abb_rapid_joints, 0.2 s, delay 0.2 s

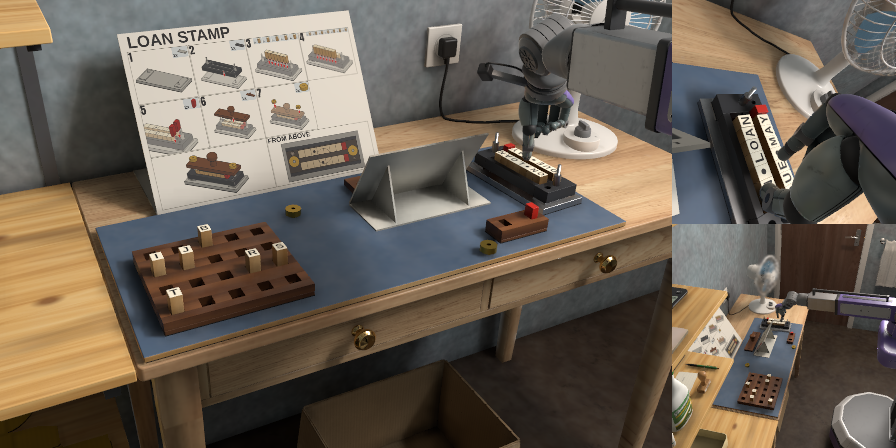R joints 5 83 138 -28 -56 48, 753 -119 103, 0 -1 -100, 73 -69 1, 11, tips 15 26 122, 15 68 123, 6 36 87, -8 31 78, -18 32 70. Torso joints 635. Base. Camera -113 588 566, 80 -33 -50, -38 -93 1
MoveAbsJ [4.8,83.3,137.7,-27.6,-56.0,48.2], vmax, fine, tool0;
g_MoveTo 11.1;
Set_thumb [15.3,26.2,122.0];
Set_index [15.0,68.5,122.9];
Set_middle [6.5,36.1,86.8];
Set_ring [-8.4,31.2,78.3];
Set_little [-18.1,32.3,70.1];
Set_torso [634.9];
Set_base [0.0,0.0,0.0];

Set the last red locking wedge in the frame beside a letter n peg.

MoveAbsJ [6.4,82.2,81.5,-15.5,-47.5,25.1], vmax, fine, tool0;
Set_thumb [15.2,26.4,122.0];
Set_index [15.4,68.7,123.0];
Set_middle [6.5,36.1,86.9];
Set_ring [-8.4,31.1,77.9];
Set_little [-17.7,32.4,69.9];
Set_base [0.0,-0.1,0.0];
